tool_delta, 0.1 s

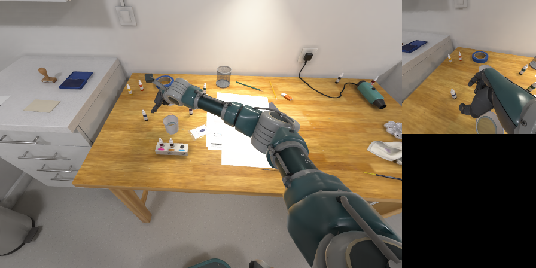R -201 504 583, -61 80 0, 1 1 100, 32, tips 15 14 124, 15 80 126, 6 44 74, -10 41 66, -21 39 59. Base. Head -17 50. Camera 615, 0 77 64, 100 0 0

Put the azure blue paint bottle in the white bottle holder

R502513526499500500501t500500500i500500500m500499499r500500500l500500500 B500500500
